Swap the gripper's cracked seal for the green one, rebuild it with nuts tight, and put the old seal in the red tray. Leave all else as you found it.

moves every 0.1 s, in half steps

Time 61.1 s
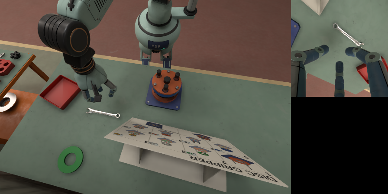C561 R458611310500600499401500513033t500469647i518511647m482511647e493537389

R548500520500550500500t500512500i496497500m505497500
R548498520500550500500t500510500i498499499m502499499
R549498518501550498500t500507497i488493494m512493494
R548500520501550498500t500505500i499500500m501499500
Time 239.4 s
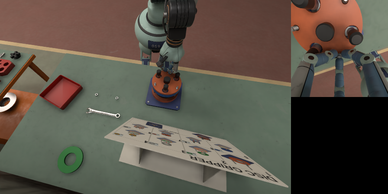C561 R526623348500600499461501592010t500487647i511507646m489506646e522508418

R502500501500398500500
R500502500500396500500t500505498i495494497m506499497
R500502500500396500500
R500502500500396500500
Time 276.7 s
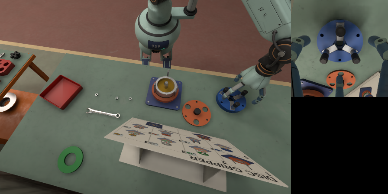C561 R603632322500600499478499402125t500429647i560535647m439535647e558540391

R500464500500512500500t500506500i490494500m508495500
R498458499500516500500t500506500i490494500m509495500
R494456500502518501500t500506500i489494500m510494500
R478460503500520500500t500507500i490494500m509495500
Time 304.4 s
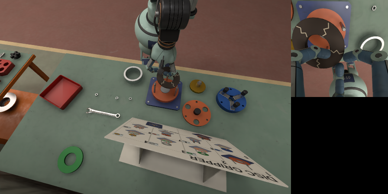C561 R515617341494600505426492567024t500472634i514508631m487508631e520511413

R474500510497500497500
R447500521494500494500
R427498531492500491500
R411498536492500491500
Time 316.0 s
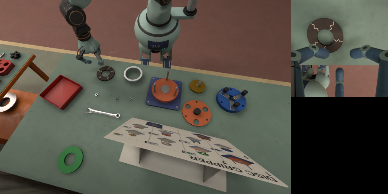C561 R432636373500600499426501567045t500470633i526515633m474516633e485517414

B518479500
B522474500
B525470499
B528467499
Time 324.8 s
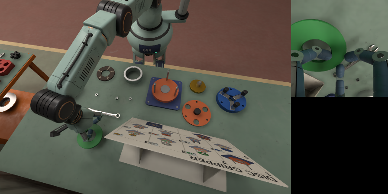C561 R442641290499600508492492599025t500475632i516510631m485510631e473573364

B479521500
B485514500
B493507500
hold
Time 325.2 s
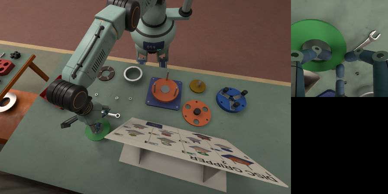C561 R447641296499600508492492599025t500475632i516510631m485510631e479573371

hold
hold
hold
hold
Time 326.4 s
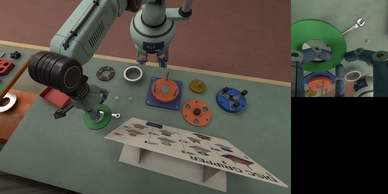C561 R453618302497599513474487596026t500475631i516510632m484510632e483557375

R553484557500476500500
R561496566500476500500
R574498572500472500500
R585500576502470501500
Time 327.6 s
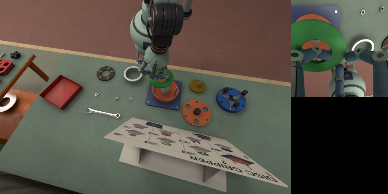C561 R509617339490599509427486567026t500475631i516510632m484510632e512512408

R548514520
R528518511
R513512504
hold
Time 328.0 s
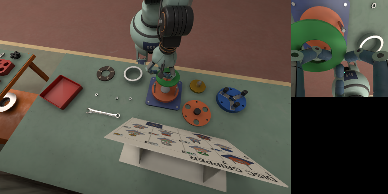C561 R514620342490599510427486567026t500475631i516510632m484510632e514512409

hold
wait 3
R498500499
hold
hold
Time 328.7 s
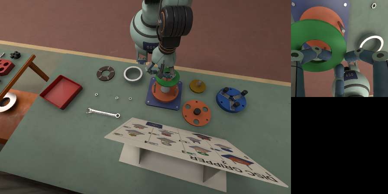C561 R514620341490599510427486567026t500475631i516510632m484510632e514512409

R501506498503498505500
R501512498506498508500
R501514498504500506500
R500514500
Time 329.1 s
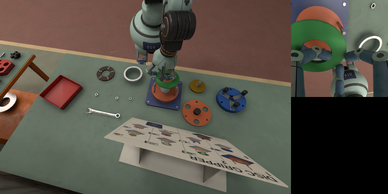C561 R514622341487598512427482566026t500475631i516510632m484510632e515513406

R499514502
R499514502
R500514500
R500512500
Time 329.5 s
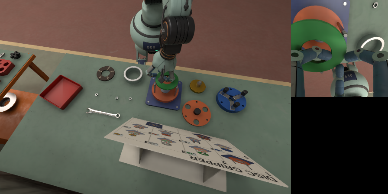C561 R514625341487598512427482566026t500475631i516510632m484510632e515514405

R500508500
hold
hold
hold
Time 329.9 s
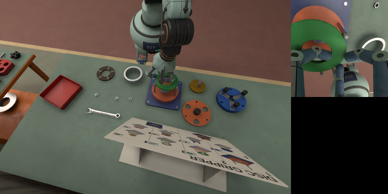C561 R514626341487598512427482566026t500475631i516510632m484510632e515515404

R500514500
R500530500
R500540500
R500542500
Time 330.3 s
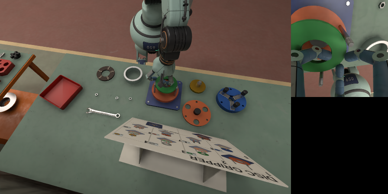C561 R514633341487598512427482566026t500475631i516510632m484510632e516517401

R499544502
R499544502
R500536500
R500526500500500500500t500510495i495494496m504495496
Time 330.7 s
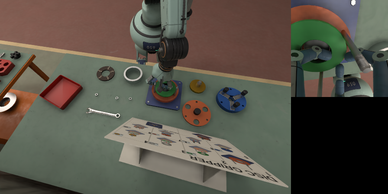C561 R514641341486598513427481566026t500475631i516510632m484510632e516520397

R500514500t500504499i499497499m501497499
Rt500499500i501500500m499500500
Rt500496501i503501500m497501500
Rt500493501i505502500m495502500
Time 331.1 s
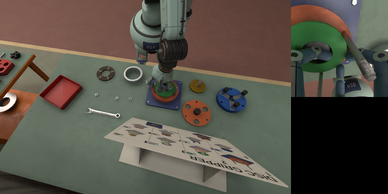C561 R514642341487598512427482566029t500475630i518511632m483512632e516521396

Rt500491502i510505500m489504500
Rt500491503i508504500m492504500
Rt500492503m495502500
Rt500492504
hold
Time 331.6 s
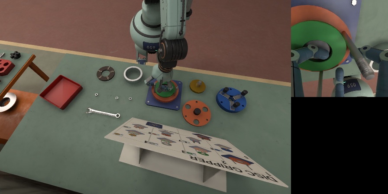C561 R514642341487598512427482566045t500468631i526516632m474515632e516521396

Rt500493504
Rt500494504
Rt500494504
R500504500t500494504
R500492500t500494505i500499501
R500474500
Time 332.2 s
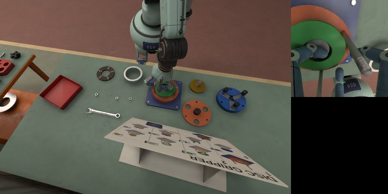C561 R514642341487598512427482566046t500467633i526516632m474515632e516520397

R501452498
R500432500t500506498
R500422500t500507497
R500420500t500507497
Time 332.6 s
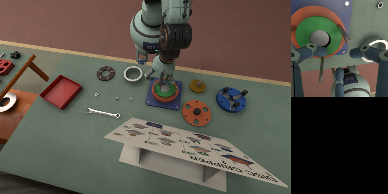C561 R514628341487598512427482566046t500467634i526515633m474515632e515515404

R501430498t500503498
R502448501
R500472500
hold
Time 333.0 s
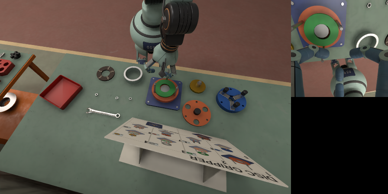C561 R514616341486598512427482566044t500470633i526515633m474515632e515512409

hold
hold
R502522501497500497500
R502546501494500494500
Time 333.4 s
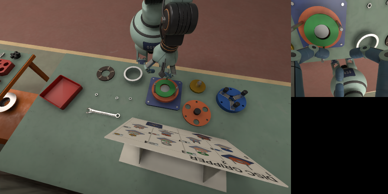C561 R514618341487599512427483566044t500470632i526515633m474515632e515512408

R500558500492500491500
R498562499492500491500
R497562501490500491500
R499562502490500491500
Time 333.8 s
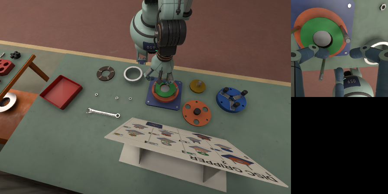C561 R514631341494600506426491567044t500470632i526515633m474515632e514514405

R499554502492500491500
R499546502492500491500
R499534502490500491500
R500524500490500491500
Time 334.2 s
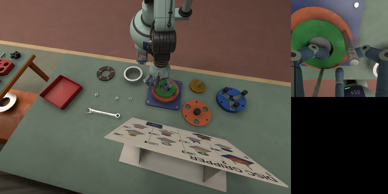C561 R514642341500600500426500567044t500470632i526515633m474515632e513516402

R500512500490500491500
R503504499492500493500
R505500497495500496500
R506500496
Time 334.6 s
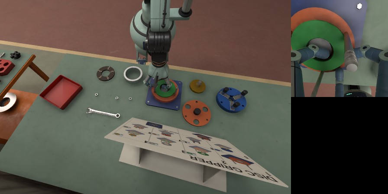C561 R515643341505600495426507567044t500470632i526515633m474515632e512516402

R504500495
R503500497
hold
hold
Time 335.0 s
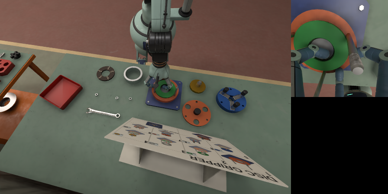C561 R515643340505600494426508567044t500470632i526515633m474515632e512516402

hold
R497490501
R497480503
R497466503
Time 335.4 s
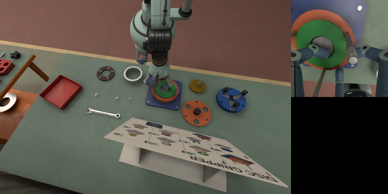C561 R515640340505600494426508567044t500470632i526515633m474515632e512515403

R499454502
R501442498
R501434498
R500432500
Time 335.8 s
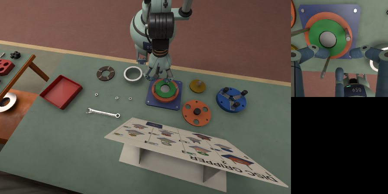C561 R515627340505600494426508567044t500470632i526515633m474515632e512511411

R500436500
R500446500
R500460500
R501478498
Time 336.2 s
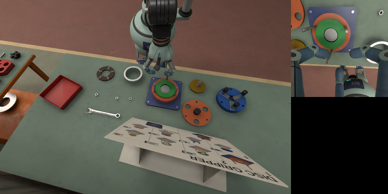C561 R515617341505600494426508567044t500470632i526515633m474515632e512507417

hold
R500500500
hold
Rm499500501
Rt500494506i505503505m494503506
Rt500478514i519511513m481511514
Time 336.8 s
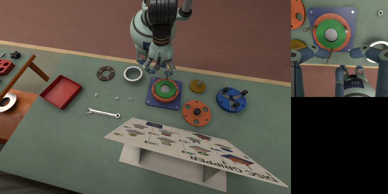C561 R515616340505600494426508567047t500469634i527515634m473515634e512507417

Rt500465514i530518514m470518514
Rt500457508i535520509m465520509
Rt500471501i524514502m476514502
Rt500483498i516510498m484509498
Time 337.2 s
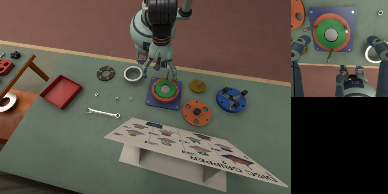C561 R515616340505600494426508567133t500424648i564536648m436537648e512507417

hold
hold
hold
hold
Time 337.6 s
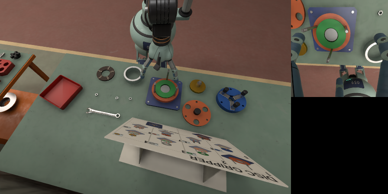C561 R515616340505600494426508567142t500418647i571541646m430540647e512507417

R484500510503490503500t500510500i492495500m508495500
R467500519504476506500t500513500i489494500m511494500
R452500526504464508500t500512500i490494500
R438500535504456508500t500506501i491495502m509495502
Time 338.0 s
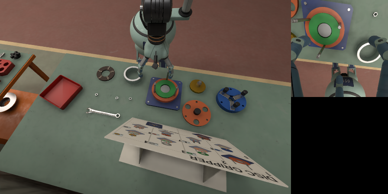C561 R509616344502600497416503554124t500430647i560535647m440535647e511507419

R423500544503446505500t500498500i499499500m501499500
R412500552501438503500t500498500
R404506555502432501500t500500499i502501499
R407518554502430501500t500509501i488493501m512493501
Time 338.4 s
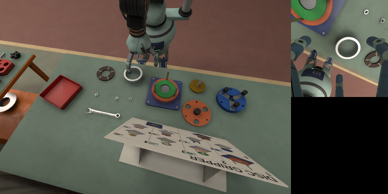C561 R490617355501600499401501512121t500430647i559534647m441534647e508504425

R435546538500434500500t500522501i472484499m528484499
R467572519499442502500t500500499i502501499m498502499
R490576505499464502500t500493499
R497562501501484503500m483510499
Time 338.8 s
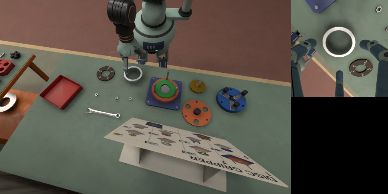C561 R481630360501600499404500472106t500437647i551530648m448530648e504507419

R499534502
R501512503500498500500
hold
hold
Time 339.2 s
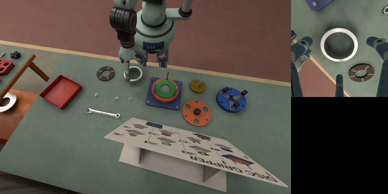C561 R481634361500600500405500469119t500433647i558534646m441534647e503508416

hold
R501504498
R500522500
R500540500
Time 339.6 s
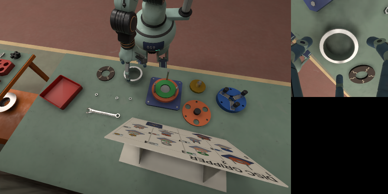C561 R481637361500600500405500469119t500432647i559534646m441534647e503509415

R502550501
R502548501
R501538503
R499530502
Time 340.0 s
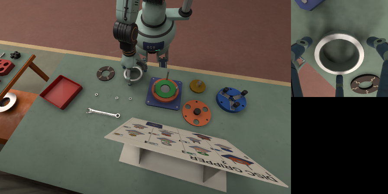C561 R481647361500600500405500469119t500432647i559534646m441534647e500513408

R500516500
hold
hold
Rt500506500i495497501m504498500
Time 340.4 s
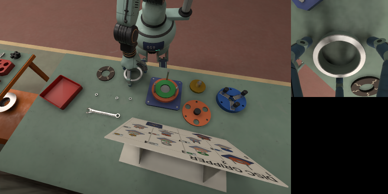C561 R481648361500600499405500469119t500433647i559534646m441534647e500514407

hold
Ri495497500m504498500
Ri497498500m504498500
Ri497498500m504497500
Rt500501500i496498500m504497500
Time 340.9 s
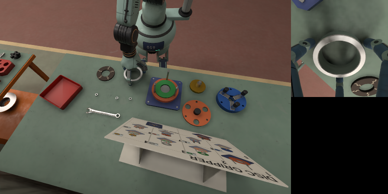C561 R481648361500600499405500469107t500438647i553530647m447531647e500514407

Rt500502500i496498500m504497500
Rt500503500i496498500m504498500
Rt500504500i496498500m504498500
Rt500504500i501500500m500501500
hold
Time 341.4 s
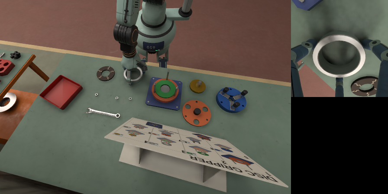C561 R481648361500600499405500469101t500442647i551529647m449530647e500514407

Rt500503500i493496500m507496500
Rt500512499i481489498m520488498
Rt500522498i470483495m530482495
Rt500524497i469483494m531482494
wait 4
R500488500
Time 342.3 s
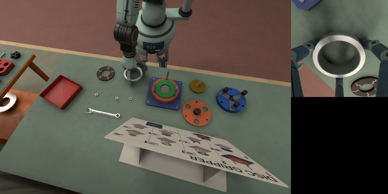C561 R481648361500600500405500469096t500444647i548527647m451528646e500514407

R500474500
R500456500
R500442500
R500424500
